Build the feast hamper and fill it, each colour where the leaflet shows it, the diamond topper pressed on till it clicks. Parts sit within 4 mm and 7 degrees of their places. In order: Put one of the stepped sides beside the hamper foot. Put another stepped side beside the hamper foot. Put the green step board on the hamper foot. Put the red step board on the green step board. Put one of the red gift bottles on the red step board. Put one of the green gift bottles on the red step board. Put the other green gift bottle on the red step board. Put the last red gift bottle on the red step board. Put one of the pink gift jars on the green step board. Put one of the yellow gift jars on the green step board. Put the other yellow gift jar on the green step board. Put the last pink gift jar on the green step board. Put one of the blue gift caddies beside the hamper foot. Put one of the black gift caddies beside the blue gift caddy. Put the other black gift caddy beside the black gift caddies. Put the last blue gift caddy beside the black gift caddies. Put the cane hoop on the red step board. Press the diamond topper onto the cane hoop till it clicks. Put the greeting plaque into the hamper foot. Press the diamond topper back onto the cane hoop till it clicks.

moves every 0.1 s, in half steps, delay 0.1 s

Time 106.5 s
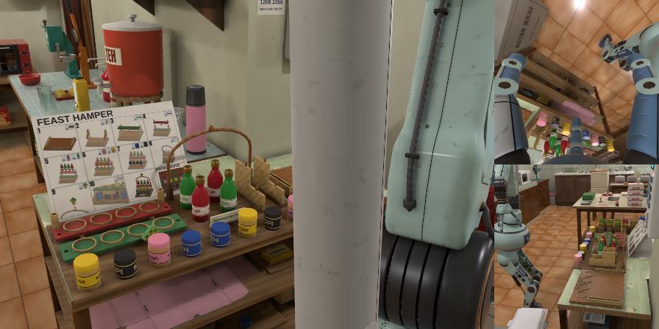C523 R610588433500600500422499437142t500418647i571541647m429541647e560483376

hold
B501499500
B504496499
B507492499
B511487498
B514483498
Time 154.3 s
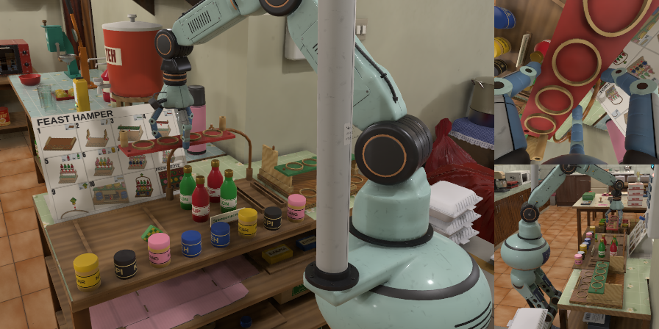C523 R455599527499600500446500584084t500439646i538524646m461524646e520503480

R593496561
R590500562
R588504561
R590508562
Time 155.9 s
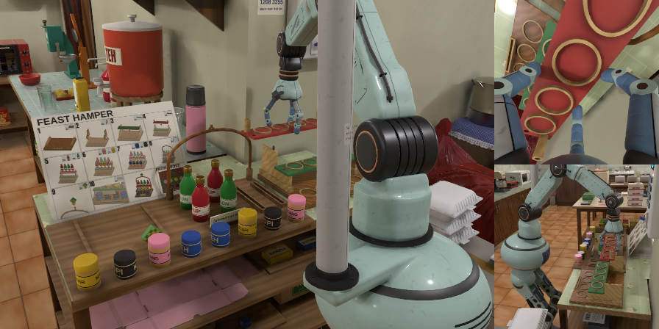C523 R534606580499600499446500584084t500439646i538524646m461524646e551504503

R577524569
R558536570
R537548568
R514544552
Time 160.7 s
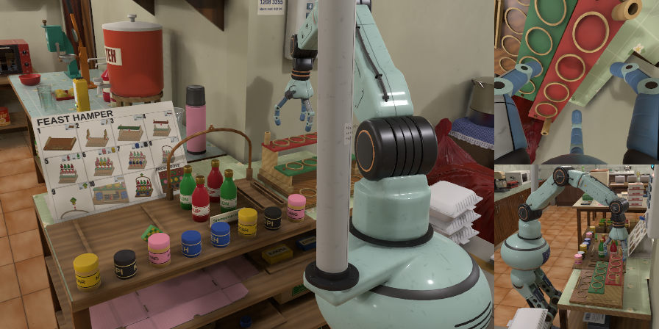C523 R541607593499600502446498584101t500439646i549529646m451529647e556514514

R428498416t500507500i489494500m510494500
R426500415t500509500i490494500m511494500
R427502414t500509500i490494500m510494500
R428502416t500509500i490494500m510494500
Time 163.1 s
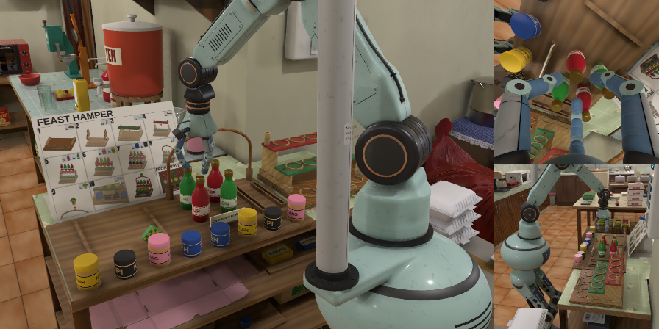C523 R470614511500600500446500584044t500470647i526515646m474515646e527495475

R503532504t500505500m504498500
R501534503t500505500i496498500m504498500
R500530500t500505500i496498500m504498500
R500526500t500505500m504497500
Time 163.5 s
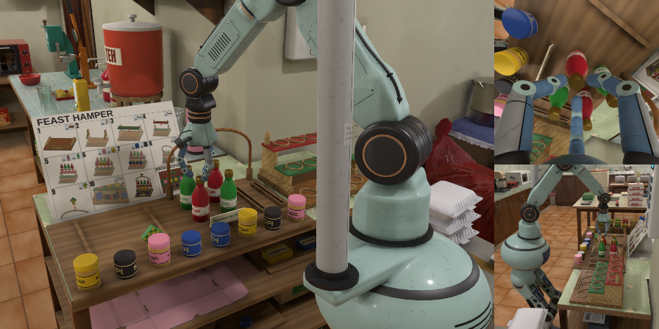C523 R471621511500600500446500584032t500477647i521512646m479513646e524498477

R500514500t500505500i496498500m504497500
Rt500505500i496498500m504497500
Rt500499500i496498500m504498500
Rt500498500i501500500m504498500
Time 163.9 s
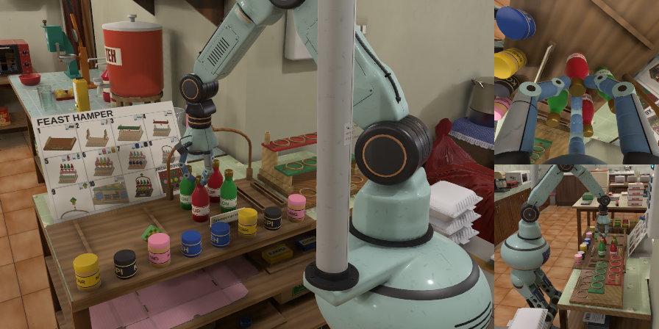C523 R471623511500600500446500584023t500482647i517510647m483510647e523499478

Rt500505498i496497498m504498498
Rt500510496i490494495m509495495
R500498500t500509497i490495496
R500484500t500506497i492496496m507496496
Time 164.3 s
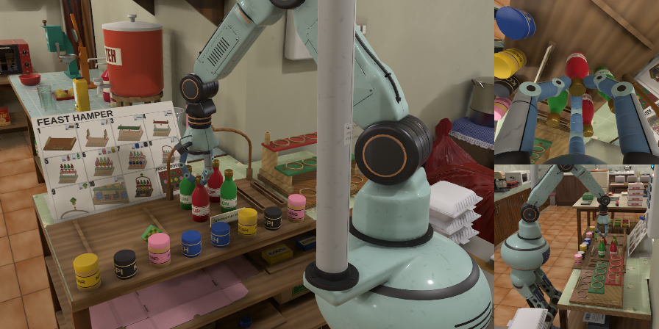C523 R471623511500600500446500584020t500482646i517510646m485509646e523499478

R500466500t500506498i493496497m506497497
R504438502
R506414505m507496497
R512398513i492495496m508496496
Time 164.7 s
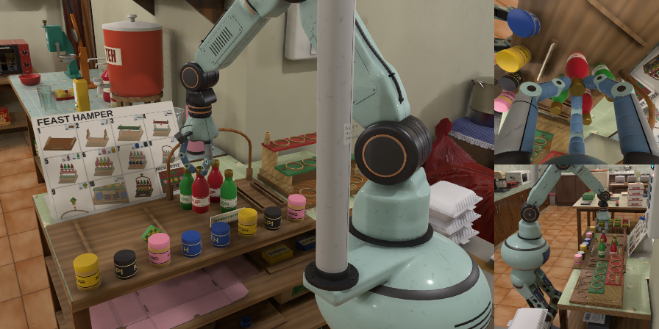C523 R471614512500600500446500584021t500483646i517510646m484509646e526496476

R518398518
R527402527498500499500
R536410534i493496497m507497497
R545418543
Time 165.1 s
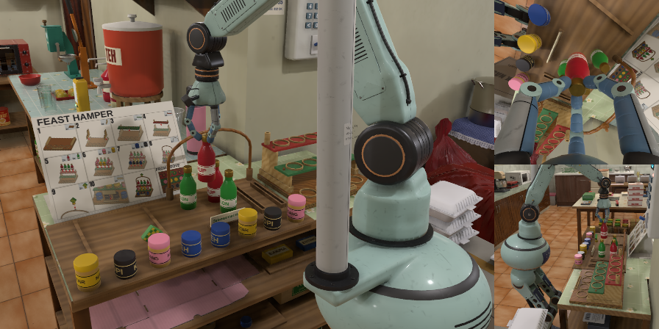C523 R476592516500600500445500584020t500483647i517510646m484509646e537489471

R552424551
R559438560
R566450565
R568464569
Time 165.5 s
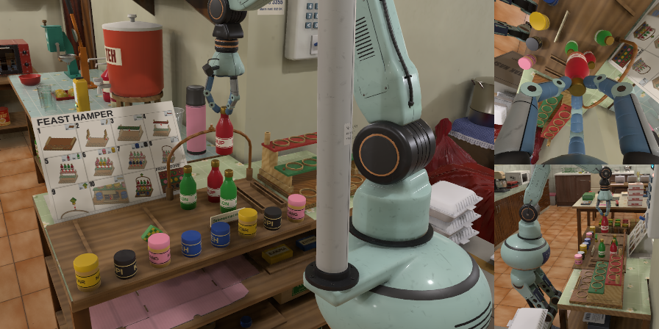C523 R488577528499600499445500584021t500483647i517510647m484509646e545485469

R574472571
R574482571
R575488574
R575498574
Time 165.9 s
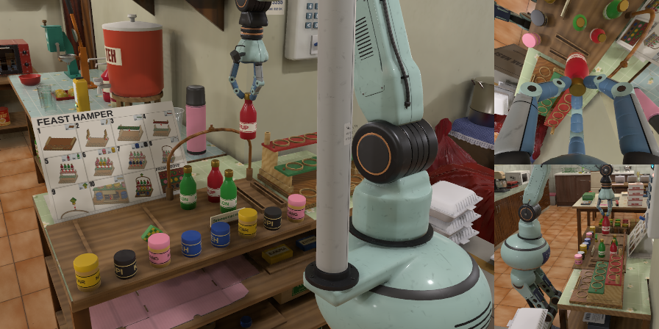C523 R504572543499600499445500584021t500483647i517510647m484509646e549485473

R576502575
R575506574
R575510574
R575512574
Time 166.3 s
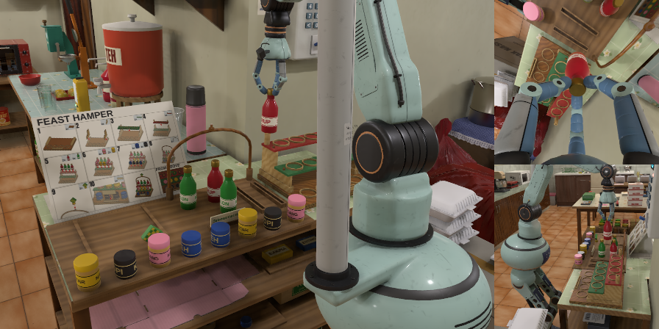C523 R521572559499600499445500584021t500483647i517510647m484509646e552488480

R575512574
R575512572
R577512573t500505498i492496496m506497497
R575510574503502499500
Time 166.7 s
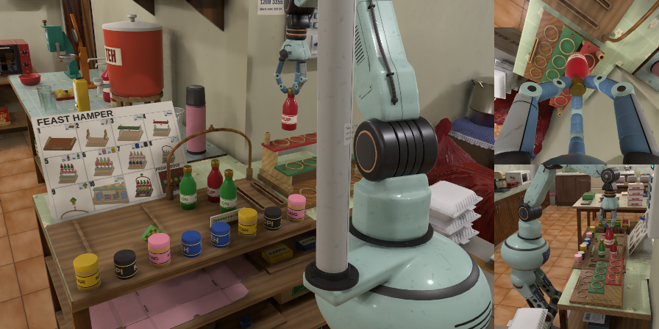C523 R537575575499600499445500584021t500483647i517510647m484509646e555493491

R575512574
R575512574
R575512574501500498500
R574512571
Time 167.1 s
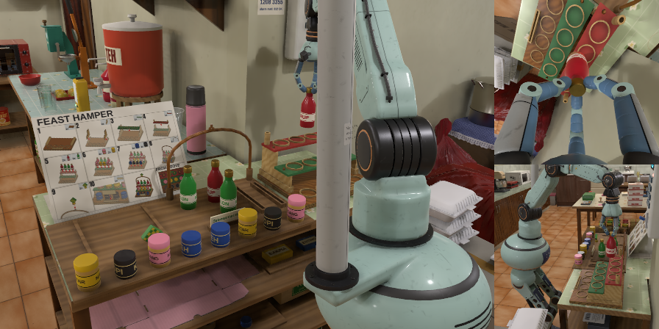C523 R554578591499600499446500584021t500483647i516510646m484509646e560502504

R574514571
R569520567
R561526560
R542530541i493496497m507498498
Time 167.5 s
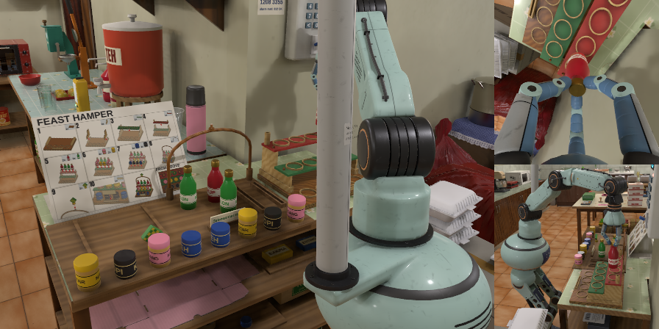C523 R569582606500600499446500584021t500483647i516510646m484509646e567518518

R520528522
R505516507
hold
R500498500
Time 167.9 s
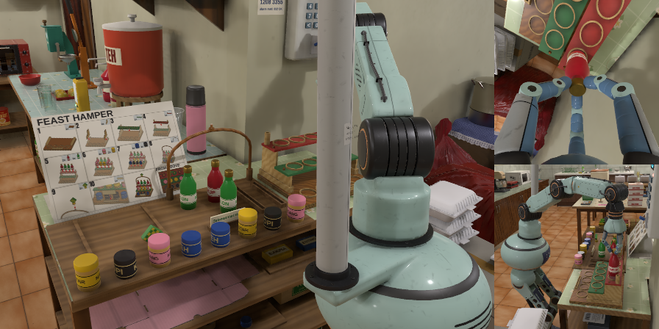C523 R573587611500600500446500584021t500483647i516511646m484510647e571528524

hold
hold
R500506500
R499516502
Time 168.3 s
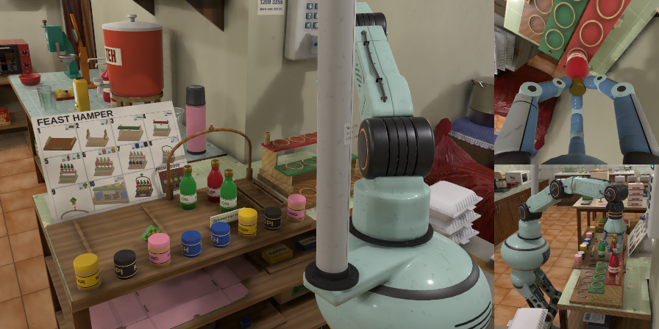C523 R573587611500600500446500584021t500483647i516511646m484510647e571528524

R499520502
R500516500
R501512498
R500508500
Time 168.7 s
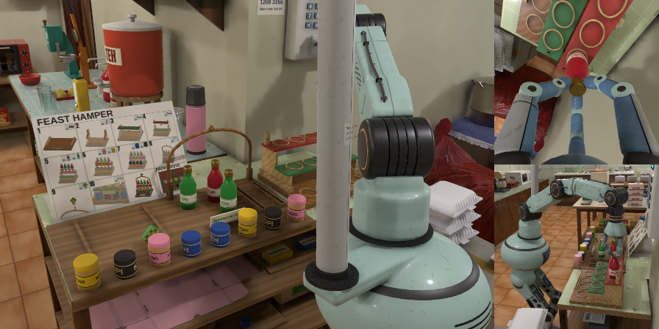C523 R573591611500600500446500584021t500483647i516511647m484510647e571528524

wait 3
Rt500502499i496498498m504499498
Rt500501500i499500500m501500500
Rt500498500i502501500m498501500
R500496500t500496500i504502500m496502500
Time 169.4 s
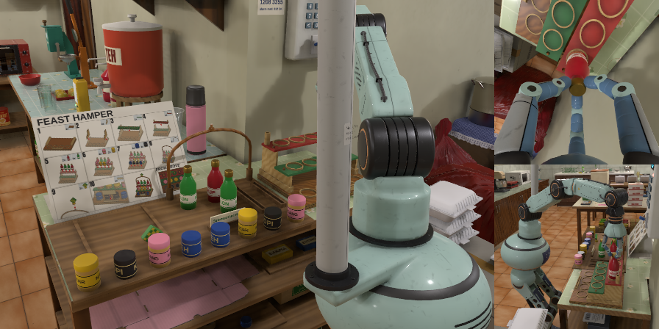C523 R573592611500600500446500584022t500482647i517511647m484510647e571528524

R500484500t500488500i509505500m490505500
R497472496t500487500i509504500m491505500
R487464486t500492500i505502500
R472464472m497501500
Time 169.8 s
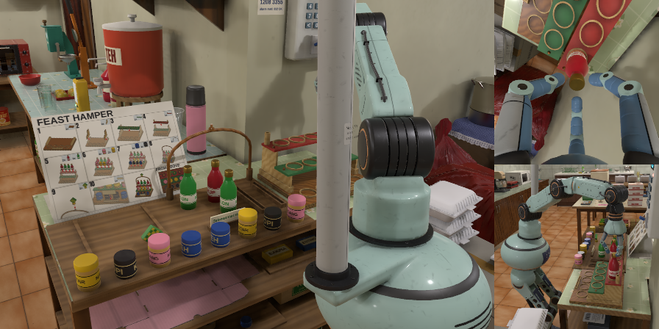C523 R573588610500600500446500584043t500470647i525515647m475515647e571527524

R451482450t500501500
R436502431
R426514420
R428520421
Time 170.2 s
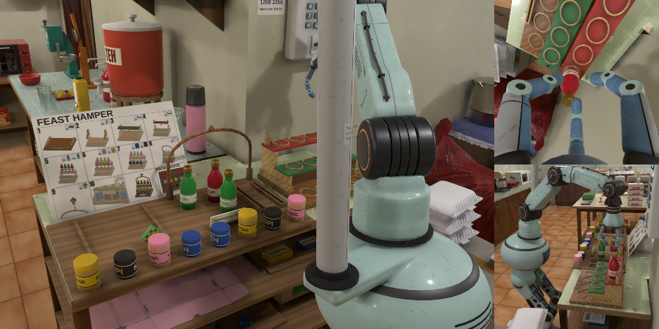C523 R561585599500600500446500584044t500470647i526515647m474515647e565513514

R427522422
R426524422
R426524422
R426522422
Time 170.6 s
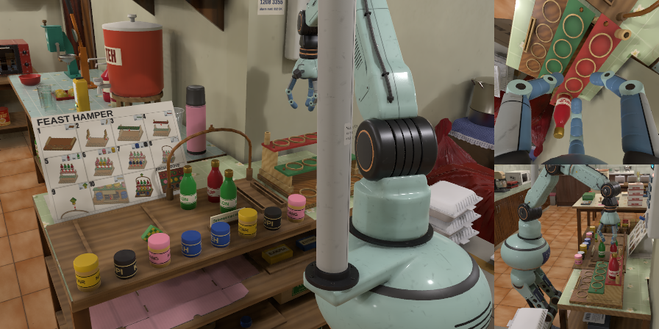C523 R545590582500600500446500584044t500470647i526515647m474515647e558500501

R426522424
R426522424
R426522424
R427522422
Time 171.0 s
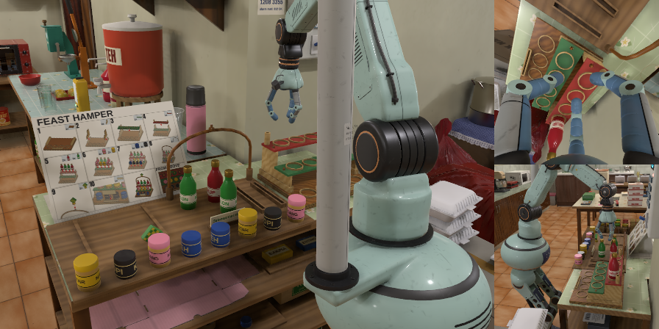C523 R529595565501600500446500584044t500470647i526515647m474515647e552494491

R426524422
R426524422
R426522424
R426524422499500502500
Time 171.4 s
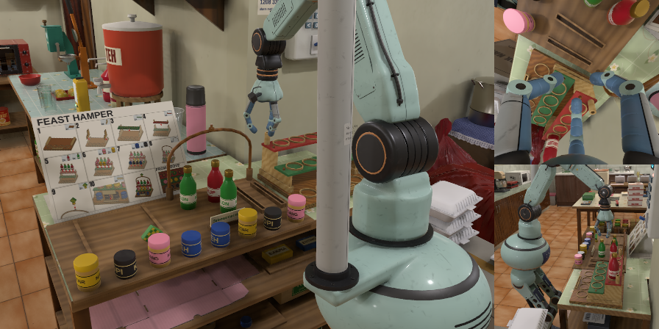C523 R513600548501600500446500584044t500470647i526515647m474515647e547491484

R426524422
R427524422
R432530427
R438536437
